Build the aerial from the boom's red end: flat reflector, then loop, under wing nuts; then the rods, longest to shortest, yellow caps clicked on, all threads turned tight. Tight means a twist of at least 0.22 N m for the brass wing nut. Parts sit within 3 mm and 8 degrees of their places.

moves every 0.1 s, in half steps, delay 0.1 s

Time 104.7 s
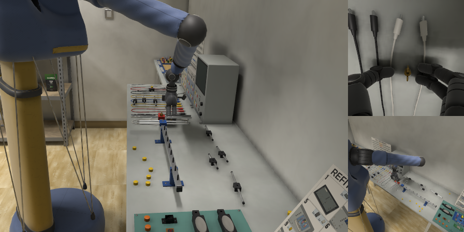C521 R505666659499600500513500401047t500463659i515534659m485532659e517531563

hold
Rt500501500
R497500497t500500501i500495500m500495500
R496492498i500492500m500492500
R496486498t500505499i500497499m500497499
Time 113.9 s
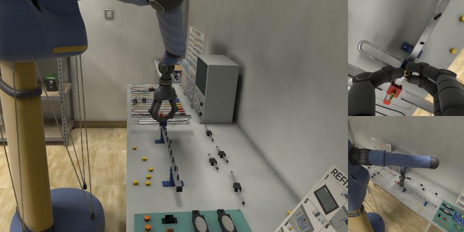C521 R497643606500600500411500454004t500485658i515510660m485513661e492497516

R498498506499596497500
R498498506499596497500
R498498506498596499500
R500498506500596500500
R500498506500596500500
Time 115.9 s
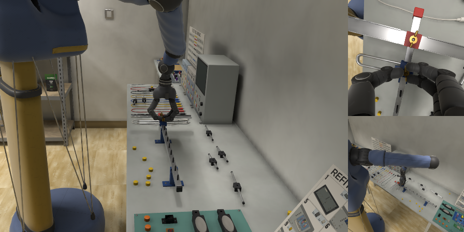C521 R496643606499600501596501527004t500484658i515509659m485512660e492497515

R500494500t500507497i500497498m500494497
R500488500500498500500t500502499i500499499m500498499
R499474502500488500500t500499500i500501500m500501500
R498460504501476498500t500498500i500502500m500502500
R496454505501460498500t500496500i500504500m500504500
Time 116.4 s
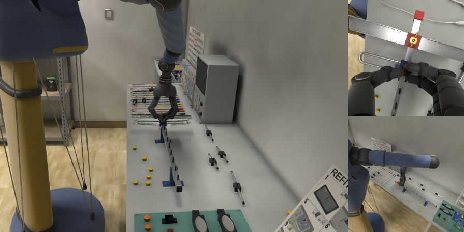C521 R497640607499600501594500533005t500483659i515509659m485512661e491496515

R492458508500442500500t500490500i500513500m500512499
R492470510499426502500t500483500i500521501m500518500
R491484511499416502500t500482506i500526509m500524508
R491492511500412500500t500479516i500522516m500520516
R491496511500412500500t500482516i500521516m500520515
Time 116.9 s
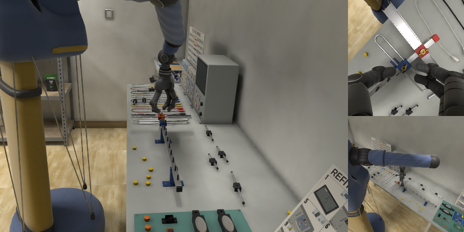C521 R495632609499600501555500583048t500463663i515534666m485535666e490493514

R489498511500410500500
R488498513500410500500i500506503
R491496511500412500500t500498501
R491496511500412500500t500500499
R489498511502412501500
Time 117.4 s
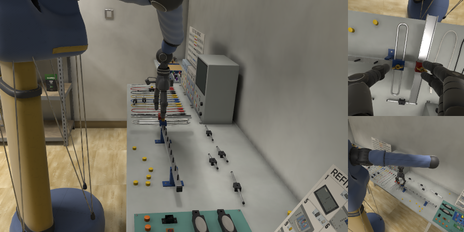C521 R493632612499600500473500596080t500447677i515550678m485550678e492496516

R488498513502412501500
R490498513500410500500
R491496511500418500500
R493496506500450500500
hold
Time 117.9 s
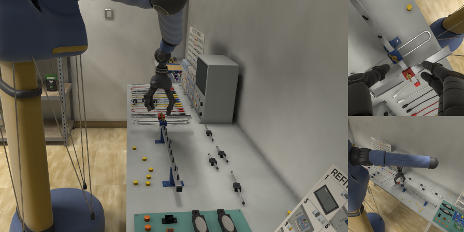C521 R491632615499600499412500548079t500448676i515550678m485550678e494499518

R497498501500498500500
hold
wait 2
R496502500
R493506497
R493506495
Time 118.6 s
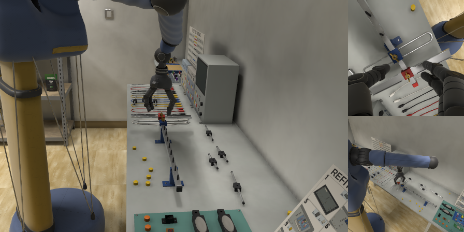C521 R491632615499600499411500545079t500448676i515550678m485550678e494500518

R493506495
R493506497
R493506497
R493508497
R493506495
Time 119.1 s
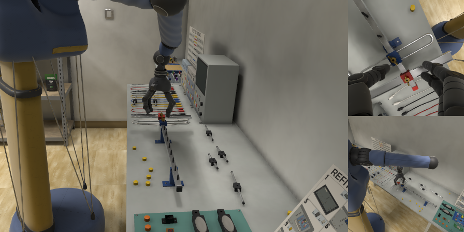C521 R490635614499600499411500545079t500448676i515550678m485550678e494500518

R494502493
R497498490
R497496490
R497496490
R496498490
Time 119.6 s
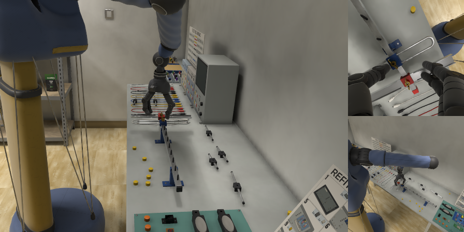C521 R490636612499600499411500545079t500448676i515550678m485550678e493499517

R494498489
R491498490
R491498490
R491496490
R489496491
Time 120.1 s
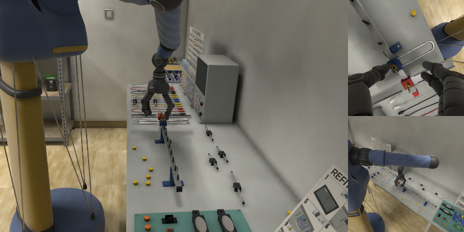C521 R489636609500600499411500545080t500448676i515550678m485550678e492496515

R488498493
R487498495
R486498497
R486498497t500502501
R486498498
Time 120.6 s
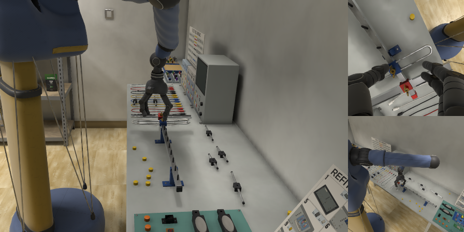C521 R486636607500600499411500545081t500447676i515550678m485550678e491495514

R485496500
R486498503t500503500
R485498505
R485498505t500504500
R487498505
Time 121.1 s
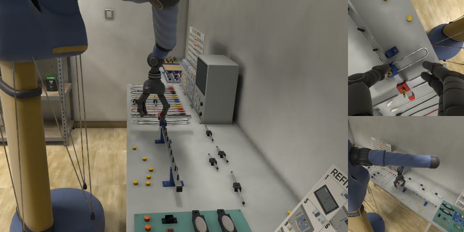C521 R483636607500600499411500545081t500447677i515550678m485550678e491495514

R488498508
R487498510t500504499
R490498509
R490496509
R491496511
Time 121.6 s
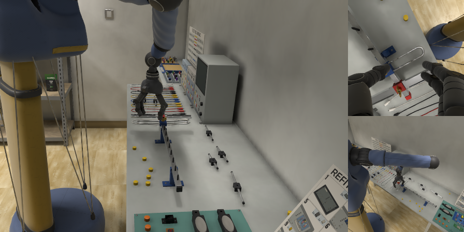C521 R481636608499600499411500545079t500449677i515550678m485550678e492497515

R495498513
R497498514
R497498514t500501500
R497498514
R499498513
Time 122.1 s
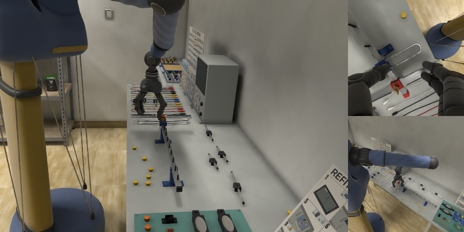C521 R480636611499600499411500546078t500449676i515550678m485550678e493500517

R502498512t500500501
R504498512
R504498512t500499500
R506498511
R508498508t500498500
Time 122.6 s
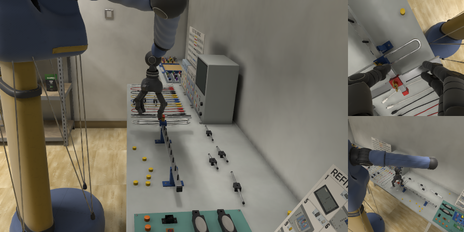C521 R481636614499600499411500546077t500450677i515550678m485550678e495502519

R510496506
R510496506t500497500
R508498506
R507498503t500496500
R508498501
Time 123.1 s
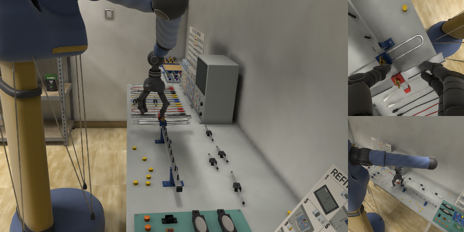C521 R484636616499600499411500546077t500450677i515550678m485550678e495503520

R509498499t500495500
R512498498
R512498496t500494500
R511498494t500493500
R508496492
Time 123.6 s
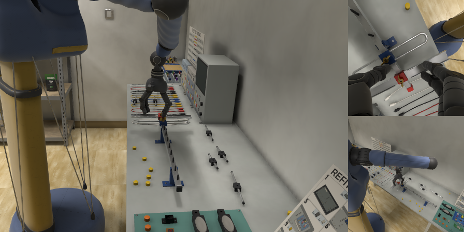C521 R487636616499600499411500545078t500450676i515550678m485550678e495503520

R504496491t500495500
R505498489
R505498489t500497500
R503498488t500498500
R499498487
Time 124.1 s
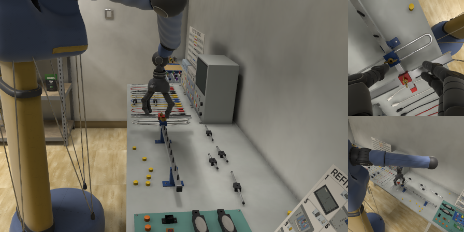C521 R489636614499600499411500545081t500446676i515550678m485550678e494501518

R498498488t500499500
R498498488
R498498488t500500501
R496498488
R492498488t500501500
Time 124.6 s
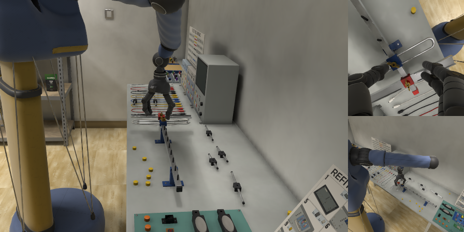C521 R490637611499600499411500545082t500446677i515550678m485550678e493498517

R491496490t500502500
R490496492
R489498491t500503500
R488498493
R487498495
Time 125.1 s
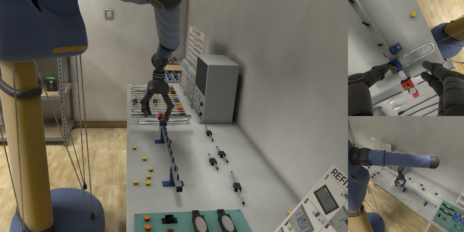C521 R488637608500600499411500545081t500446677i515550678m485550678e491496515

R484498496t500503499
R484498496t500504499
R486496497
R487496499t500503500
R486498503
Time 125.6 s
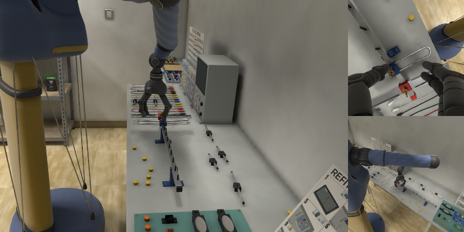C521 R485636606500600499411500545080t500448676i515550678m485550678e490494514

R485498505
R486498503
R485498505
R486498507
R488498508
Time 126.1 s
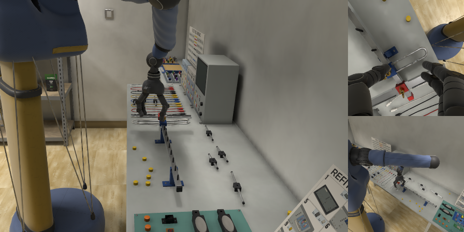C521 R482637607500600499411500545080t500448676i515550678m485550678e491495515

R490498509
R489498511
R491498511t500504501
R493498512
R495498513
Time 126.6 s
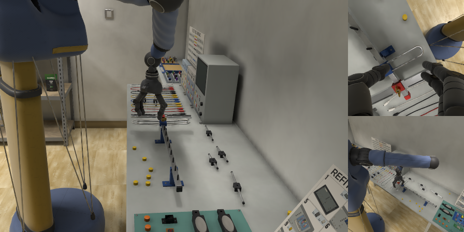C521 R480637609499600499411500546079t500448677i515550678m485550678e492498516

R497498514t500502500
R497498512
R499496513
R502496512t500500499
R502498512
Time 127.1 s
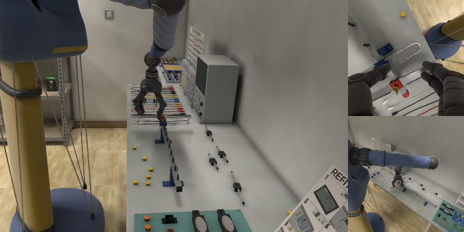C521 R480637612499600499411500546077t500450677i515550678m485550678e494501518

R504498512t500499499
R504498512t500498500
R505498509
R508498508t500497500
R508498506t500497500
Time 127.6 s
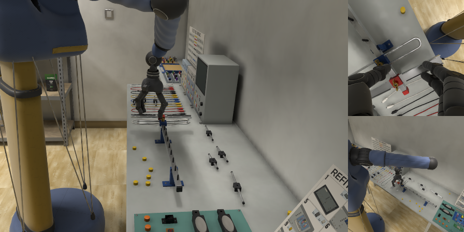C521 R481637615499600499411500546077t500450676i515550678m485550678e495503519

R508498506t500496500
R508496506
R507496503t500496501
R509498499
R510498497t500495501
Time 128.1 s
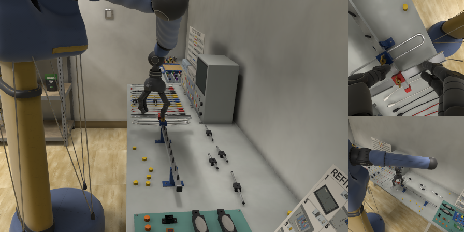C521 R484637616499600499411500546078t500450676i515550678m485550678e495504520

R512500498
R512500496t500493500
R511498494t500493500
R508496492
R506496492
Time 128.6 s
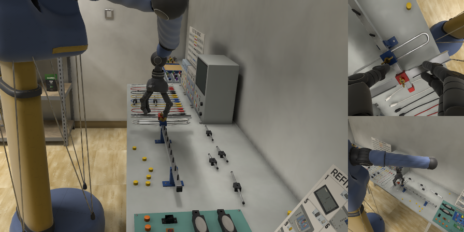C521 R487637615499600499411500545080t500448677i515550678m485550678e495503520

R505498489
R503498488
R501498487
R500498489t500499499
R498498488
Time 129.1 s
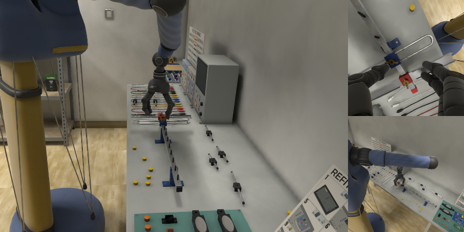C521 R489637613499600499411500545082t500445677i515550678m485550678e494500518

R498496488
R496496488t500501500
R495498487
R492498488
R491498490t500502501
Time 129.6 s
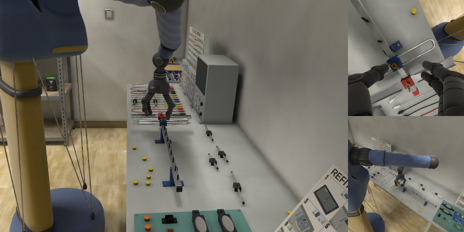C521 R489637610499600499411500545082t500445676i515550678m485550678e492497516

R490498492t500503501
R488498493
R487498495t500503500
R487498495t500503500
R485498494t500503500
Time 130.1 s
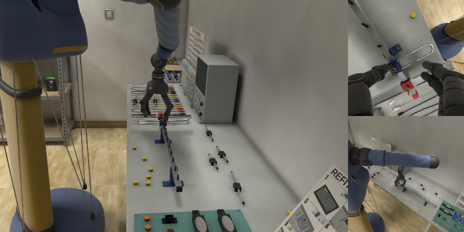C521 R488637607500600499411500545081t500447677i515550678m485550678e491495515

R484496496t500503500
R486496498
R487498501t500504499
R486498503
R486498503
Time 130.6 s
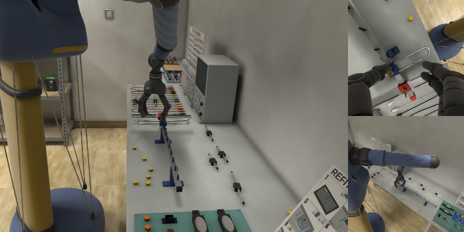C521 R485637606500600499411500545080t500447677i515550678m485550678e491495514

R485498505t500503500
R486498507
R488498508
R490496509
R490496509t500502500
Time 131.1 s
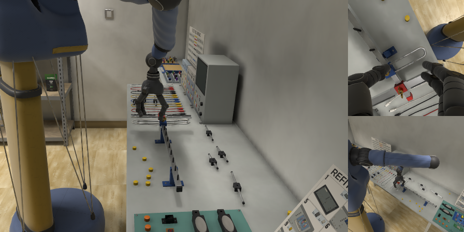C521 R482637607500600499411500545079t500448676i515550678m485550678e491496515

R489498511
R491498511
R495498513
R495498513
R495498513
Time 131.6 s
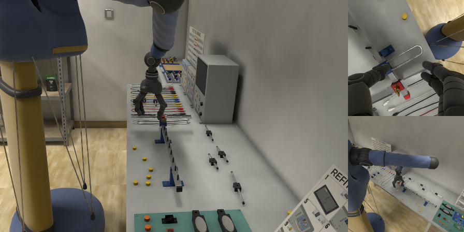C521 R480637610499600499411500546079t500449676i515550678m485550678e492499516

R497498512
R500498511
R502498512t500501501
R503498514t500500501
R503500514
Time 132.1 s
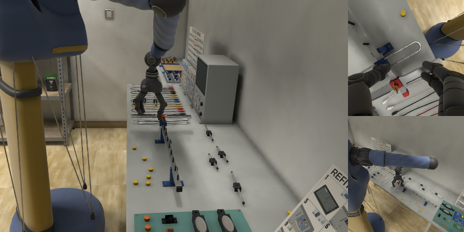C521 R480637613499600499411500546078t500449677i515550678m485550678e494501518

R506500511t500499500
R510498508
R510496506t500498500
R508496506t500497500
R508496506
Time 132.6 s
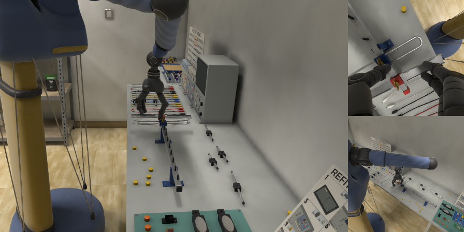C521 R482637615499600499411500546077t500451677i515550678m485550678e495504520

R509498504t500496499
R508498501t500495499
R509498499
R512498498t500494500
R512498498
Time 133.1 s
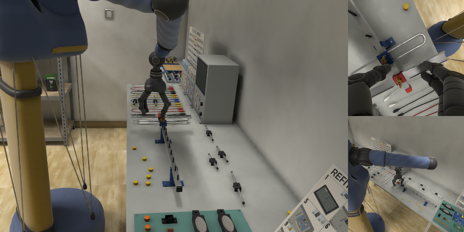C521 R485637616499600499411499546076t500451676i515550678m485550678e495504520

R509498495t500493500
R508498492t500493500
R506498490
R505498489t500496501
R503498488
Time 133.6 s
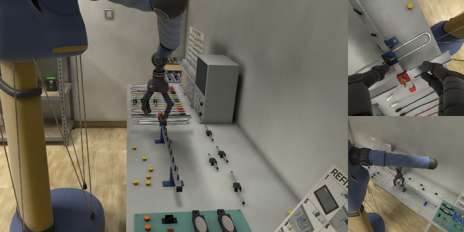C521 R488637615499600500411500545081t500446676i515550678m485550678e495502519

R501498487t500498501
R501498487t500499500
R501498487t500500501
R498498488t500501500
R496496488
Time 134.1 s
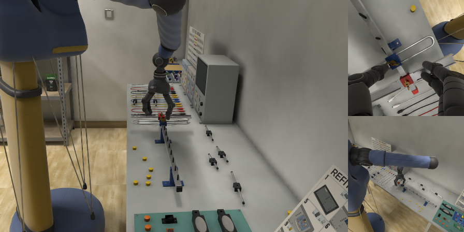C521 R490637612499600499411500545083t500445677i515550678m485550678e493500517

R494496489t500502499
R492498488
R491498490t500502500
R491498490
R490498492t500502500
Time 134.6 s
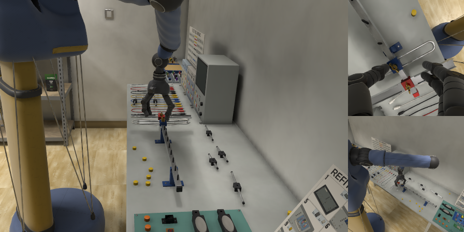C521 R489637609500600499411500545081t500447677i515550678m485550678e492497516

R488498493
R487496495
R486496497t500502500
R486498497t500503500
R486498498
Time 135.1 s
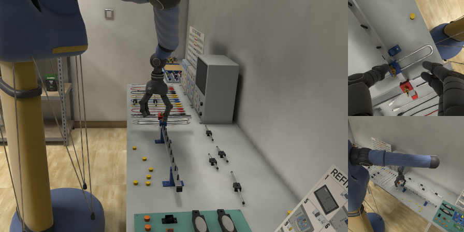C521 R487637607500600499411500545081t500447677i515550678m485550678e491495515

R485498500
R487498501
R487498501t500503500
R487498501
Rt500504500
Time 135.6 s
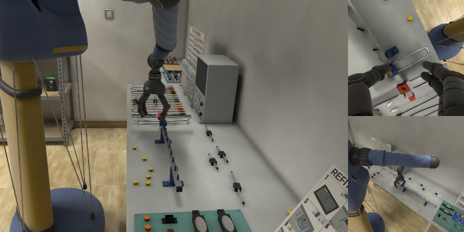C521 R484637607500600499411500545080t500447677i515550678m485550678e491495514

R493496501
hold
hold
Ri500499500m500499500
R497492501t500501500i500495499m500495499
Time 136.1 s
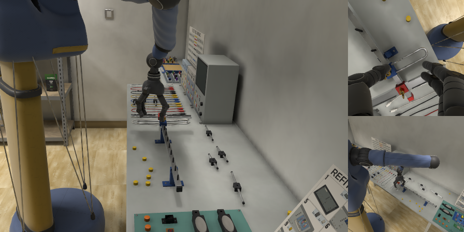C521 R483637607499600499411500545079t500448677i515550678m485550678e491495514

R496486500t500500499i500495498m500495498
R494480498t500499500i500495497m500495497
R502478496t500499500i500494492m500494492
R525486497t500504500i500498500m500498500
R548494498t500514499i500494501m500494501
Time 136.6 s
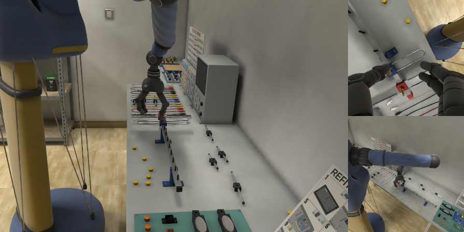C521 R483634606499600499411500545072t500448677i515543674m485543674e490492513

R559498498t500505498i500499497m500499497
R555498497t500504493
R533496498t500501493
Rt500503499i500499499m500499499
Rt500510499i500492498m500492498
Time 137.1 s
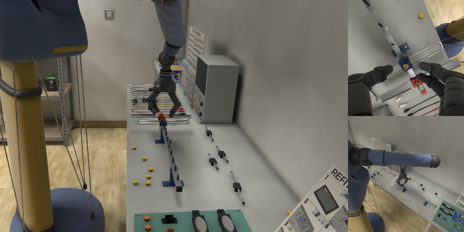C521 R496633605499600499411499545060t500457671i515540670m485540669e490491513

Rt500500499i500500499m500499500
Rt500498497i500499494m500499494
R497494501501498498500t500502492i500492492m500493492
R497490501501494498500t500509490i500490493m500491493
R497488501501478498500t500509492i500491497m500491497
